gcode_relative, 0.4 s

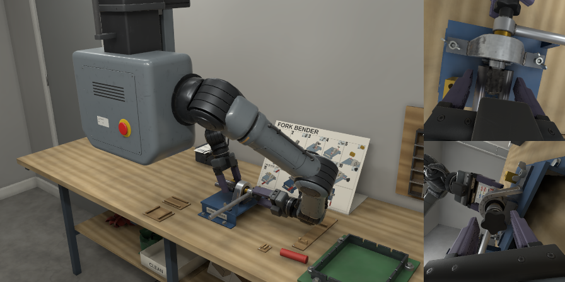R 462 -74 87, -1 100 0, 46 1 -89, 55. L 462 56 90, 0 -38 -92, -100 0 0, 74. Base. Camera -702 -908 818, 70 63 -34, 67 -75 -3

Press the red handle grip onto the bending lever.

T1 G91 G1 X-0.7 Y-1.4 Z-0.1 A0.3 B1.1 C0.0 S55.4
T2 G91 G1 X1.0 Y0.1 Z1.9
